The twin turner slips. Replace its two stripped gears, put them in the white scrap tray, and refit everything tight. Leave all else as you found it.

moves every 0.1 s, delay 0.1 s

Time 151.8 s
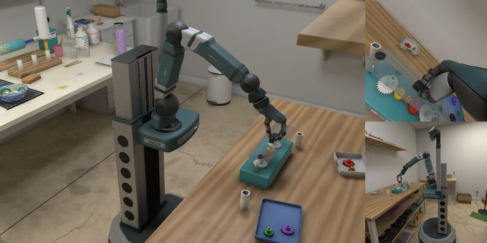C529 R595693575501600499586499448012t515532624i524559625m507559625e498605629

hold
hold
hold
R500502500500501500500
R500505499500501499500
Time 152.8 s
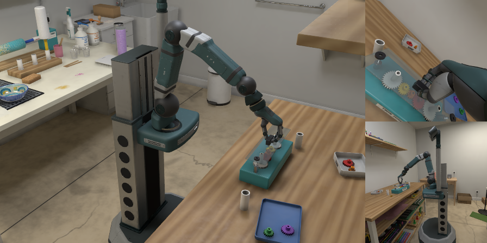C529 R593697576501600499586499448012t515532624i524559625m507559625e498605629

R500507500
R500507500
R500506500
R500503500m499486494
hold
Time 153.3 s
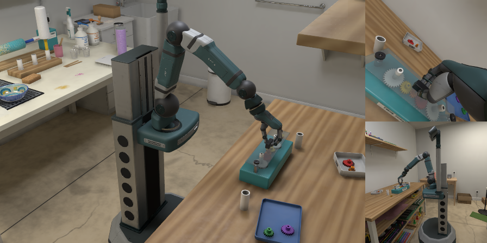C529 R593701576501600499586499448012t515532624i524559625m507559625e500605628

hold
R500501500
R500502500
R500503500
R500504500t503521492i498489496m499489495
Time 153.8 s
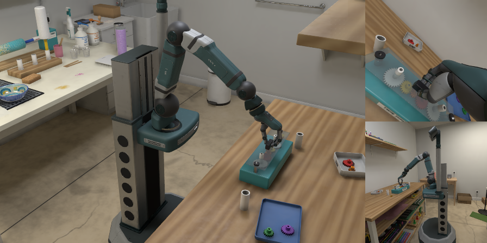C529 R593702576501600499586499448012t515532624i524559625m507559626e500605628

Rt501507498i499496499m499496499
Rt500499500i500501500m500501500
Rt500497500i500503500m500503500
Rt500496500i500505500m500505500
Rt500491500i500512500m500513500
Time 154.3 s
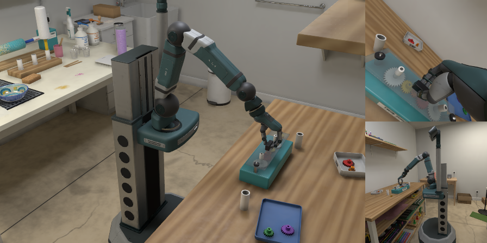C529 R593703576501600499586499448016t515529624i524561626m507561626e501605627

Ri500509500m500510499
Rt500496500m500506499
Ri500501500
Rt500501500
Rt500501500
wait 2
R500494500
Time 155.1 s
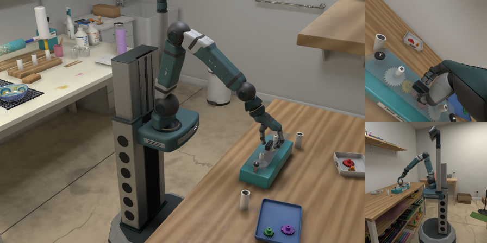C529 R593703576501600499586499448033t515523624i524571626m507571625e501605627

R500487501
R501480503
R503477508500498500500t500496500i500504500m499503500
R510482521500494500500
R517490535500491500500t500497500m500503500
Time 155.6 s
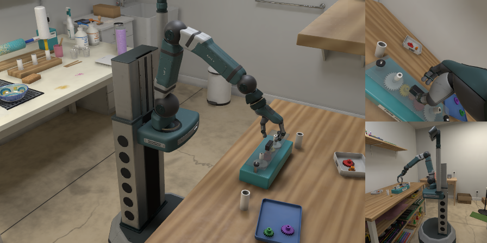C529 R593695578501600500586499449034t515522624i524571626m507572625e497604630

R523498547500488500500
R526504553500486500500
R527508557501486500500
R527509558501486500500
R527511557501486500500
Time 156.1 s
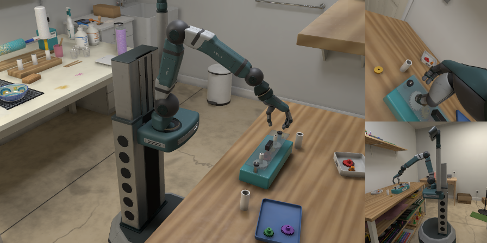C529 R606695603501600500596499471040t515520624i524574626m507574625e500605632

R527513556501487500500
R524520552501488500500
R520527545500490500500
R515534534501493500500
R510536523501496500500
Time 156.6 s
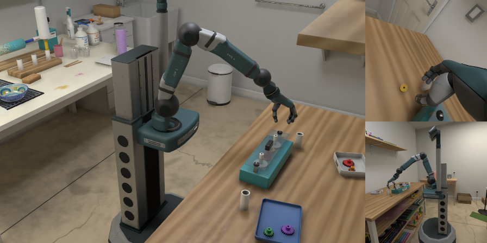C529 R618705628500600499600500492040t515520624i524575626m507575625e512607633

R505530513
R502520506500499499500
R500510502
hold
hold
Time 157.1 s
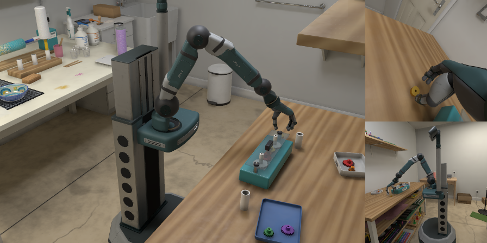C529 R620716633500600500600500495040t515520624i524575626m507575625e521611634

hold
R500504500
R501509500
R501517500
R501521500t500505500i500494500m500495500
R500519500
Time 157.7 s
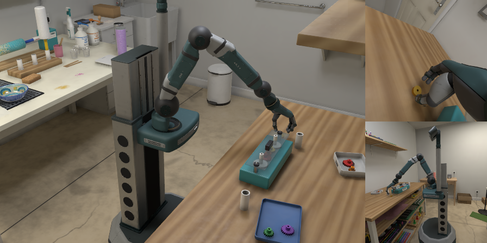C529 R620720633500600500600500495040t515520624i524575626m507575625e523612634

R500513500500500500500t500505500i500494500
R499507500t500504500i500494500m500495500
Rt500504500i500494500m500495500
Ri500494500m500495500
Rt500504500i500493499m500495500
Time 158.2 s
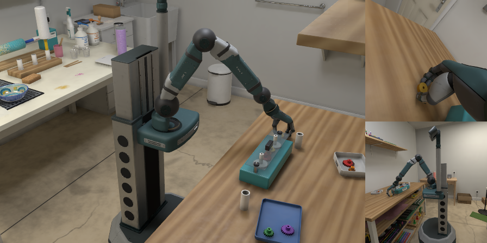C529 R620726633500600500600500495027t515525624i524567626m507568625e527614634

R500498500t500499500i500499499m500495500
R500493500t500501500i500498499m499500500
R500485499t501507498i499496499m500499499
R499472496500501500500t501512497i499494499m500498498
R496461491500502500500m500496498
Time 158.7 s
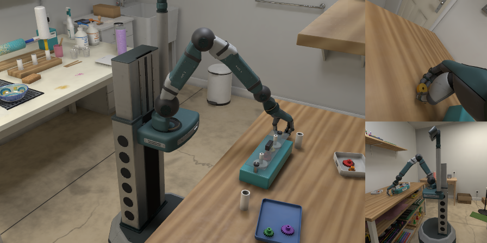C529 R620724633500600500600500495023t515525625i524563625m506564626e525613634

R492453480500504500500
R489451470500507500500t501511498i499493498m500495499
R487453463500509500500t501512497m500495498
R485458460500509501500t501513497i498492498
R486467462500508501500m499495498
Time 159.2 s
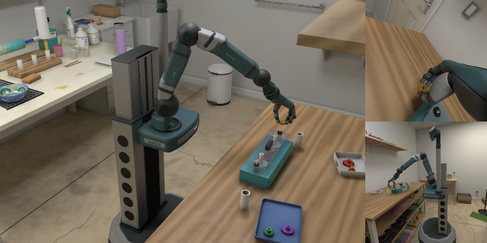C529 R616700621501600500599499485020t515528624i525562626m507564625e509607633

R488478467500507500500
R491498475500505500500
R494514482500504500500
R497520489
R499517495
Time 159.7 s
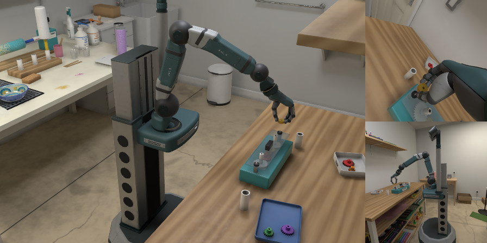C529 R610694607500600500597500474020t515528624i524562626m506563625e503605632

R499510499
hold
hold
hold
R500500499500501500500
R500500499501502499500
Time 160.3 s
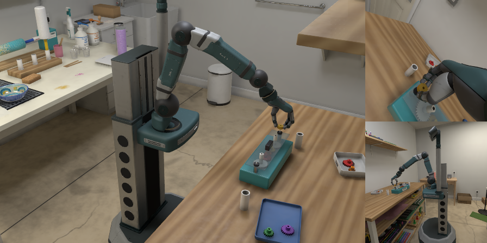C529 R610698606500600500596500473020t515528624i524562626m506563625e505606631

R500501500502503499500
R500501500502503499500
R500501499502503499500
R500501499502503498500
R500501499502503498500
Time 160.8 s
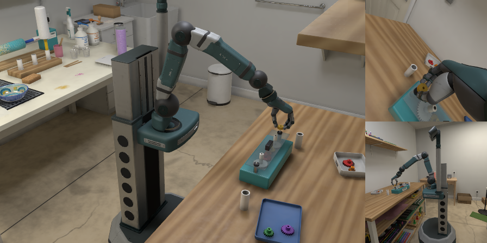C529 R610699606502600503595499469020t515528624i524562626m506563625e505606631

R500502500501503499500
R500503500501502499500
R500504500501502499500
R500505499
R500505499
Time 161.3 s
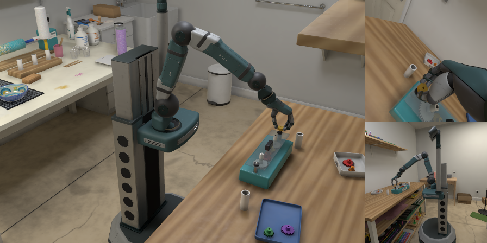C529 R610700606505600505593497465020t515528624i524562626m506563625e505606631

R500503500
R500501500501502499500
R499501499506509498500
R499501498511515497500
R499501498513519495500
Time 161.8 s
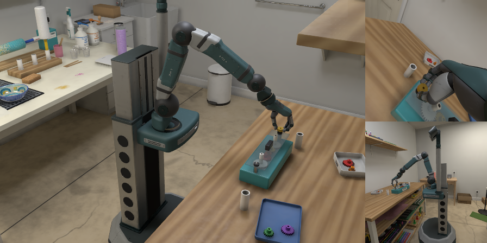C529 R610701606507599509591497459020t514528624i524562626m506563625e506606630

R498501498514520493500
R498501498513519491500
R498502498512517491500
R499501499507510494500
R500501500503504498500
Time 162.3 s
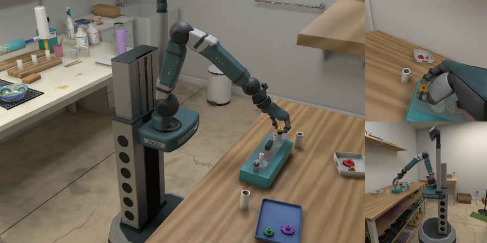C529 R610701605526593527573500431020t514528624i524562626m506563624e503605631

R500500500
hold
Rt502510498i499494498m501497499
R499500499t500503500i500498500m500499500
R498500499498498501500t500499500i500501500m500501500
R499500500493491505500t500497500i500503500m499503500
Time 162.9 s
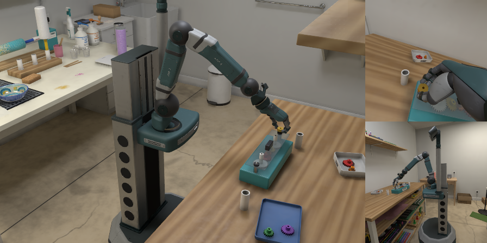C529 R610701605528592528570500429021t514527624i524562626m506564624e503605631

R502499501488483510500t500495500i499504500m500505500
R503499502485478511500m500504500
R503499503484476510500t500499500m500501500
R502499503484476508500t501501500i500504499m500501500
R502499502485478506500i500503499
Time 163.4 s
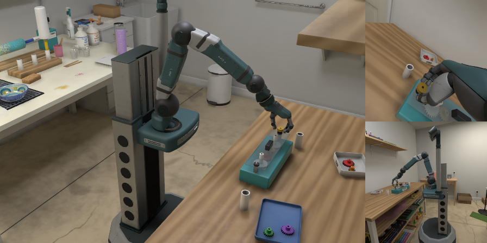C529 R610701605508599513588500453030t514523625i523567626m506569625e505606630

R498500495491487504500
R495500488497498502500
R496500489m501501501
Rt501500500
hold
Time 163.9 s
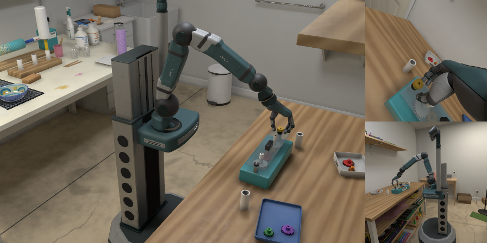C529 R609701602500600500595500470030t514524624i523570626m506569625e506606630

hold
R507500501500499499500
R513500503
R511501505500498500500
R506500507500498500500
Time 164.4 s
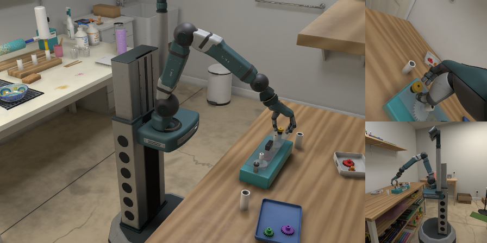C529 R611701602500600500596500471031t515523625i523570626m507570626e508607629

R502500510500498500500
R502500511500498500500t504505500
R505500510500498500500t506507500
R509500508500498500500t506508499
R510500506t506510499
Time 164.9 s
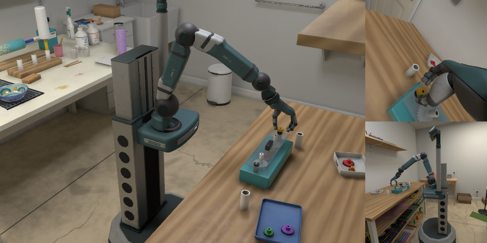C529 R613701606500600500597500475037t512518625i523570626m507570626e509607630

R506500504500499499500t503511498
R494499505t501511498
R482499507t499509498
R479499505t498505499
R484500500500501500500t497497501
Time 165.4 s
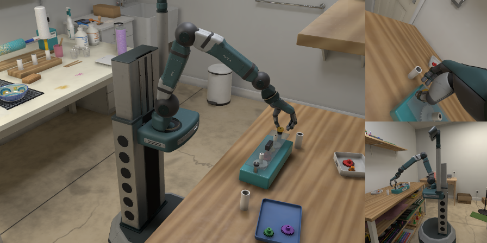C529 R612701609500600500597500477026t518529623i523570626m507570626e508606631

R493500493500502501500t497495501
R497501488500503501500t498495501m499494498
R498501487m499492498
R496501488500503500500i500499500m499491497
R494501488500503500500t500499500m499492498
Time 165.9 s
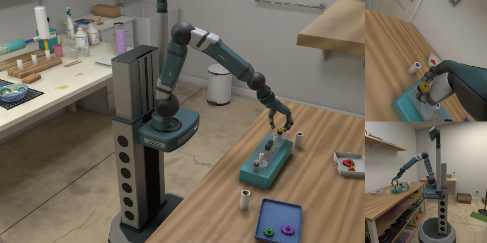C529 R608701607500600500597500474032t515525624i524572626m507574626e505606631

R493501489500503500500i500496499m499493498
R492501491500502501500i499493499
R493500493500502501500i499491499m500502501
R499500495i499489498m501504501
R507500498500500500500i499488498
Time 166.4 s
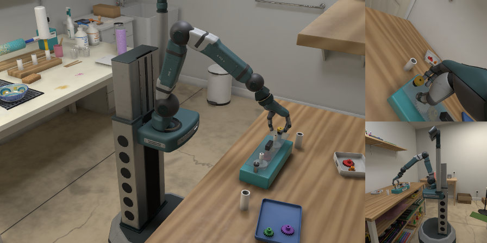C529 R606701602500600500595500470031t515524624i524576626m506566624e503605631

R516501500500499500500i499489498
R519500503500498500500
R515500505500498500500i500498499
R507500508500498500500i500504501
R503500510500498500500i500506501
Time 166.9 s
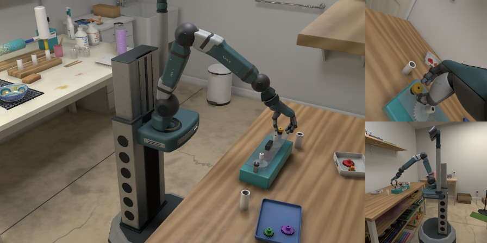C529 R612701602500600500596500471030t513521625i523563624m507569625e509607629

R502500511500497500500t505505500
R505500510t505507500
R508500508500498499500t506508499
R510500505t505509499
R507500504500499500500t503511498
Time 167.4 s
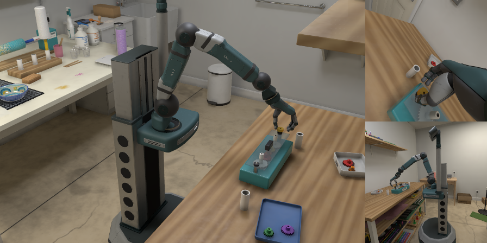C529 R613701607500600500597500475036t514518625i523569625m507569625e510607630

R495499505t500511498
R482499507t499509498
R479499505t498505499
R484500500t498498501
R492501493500502500500t498495501
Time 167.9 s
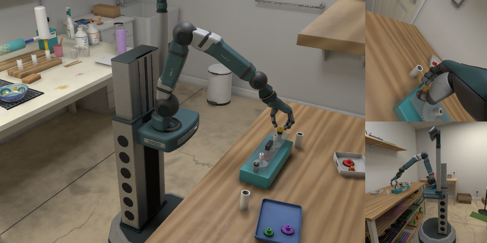C529 R610701610500600500597500476025t518530623i523569625m507571625e506606631

R496501488500503500500m499495499
R498501486500503501500m498492499
R497501487500503501500t499498500m498491498
R494501488500503501500i500498500m499492498
R493501489500503500500i500496500m500494499
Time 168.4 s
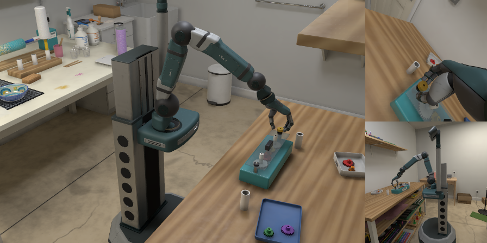C529 R608701606500600500596500473032t516525624i524573626m506571626e505606631

R492501491m500499500
R493501494500502501500i499491499m500502501
R502500496500501501500i498490499m500504501
R510501497i498488498
R509501499i499490498
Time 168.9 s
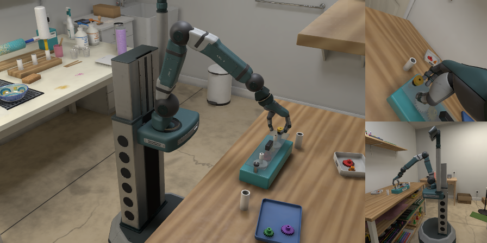C529 R606701602500600500595500470031t515524624i524574626m506568625e504606630

R504500500
hold
Ri500499500
R500500500500500500500i499500500
Ri500501500
R504500501500499500500i500502500
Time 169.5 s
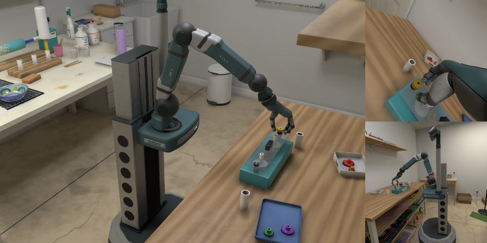C529 R609701601500600500595500470028t515524624i523565625m506570626e506606630

R511500502i501502500
R512501504500498500500i501503501
R508501506
R504500509500498499500
R502500511500498499500t503504500i500501500
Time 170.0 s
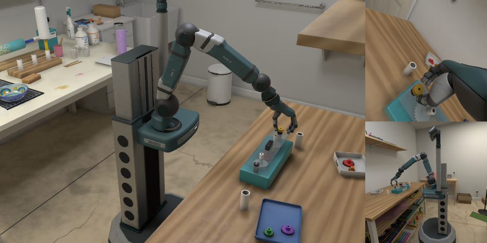C529 R612702603500600500596500472034t512520624i524569626m506570626e509607629

R503500511500498500500t505506500
R507500509500498500500t506508500
R510500506500498500500t506509500
R509500504t504511499
R501499504t502512499
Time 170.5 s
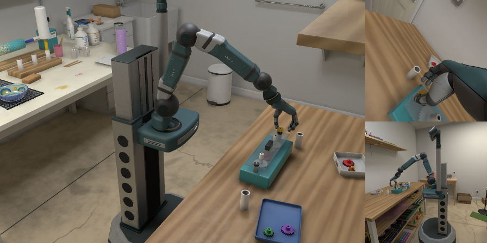C529 R615702608500600500597500476035t518519625i524569626m506570626e510607630

R487499507500499499500t499511498
R480499506
R480500503500500500500t497500500
R488501497500502501500t497495501
R495501491t498494501
